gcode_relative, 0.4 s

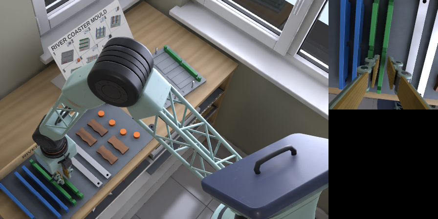R 673 266 868, 0 0 -100, -1 -100 0, 21. Camera 72 567 2289, 30 -47 -83, -76 -65 9

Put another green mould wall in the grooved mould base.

G91 G1 X-0.5 Y0.0 Z-16.0
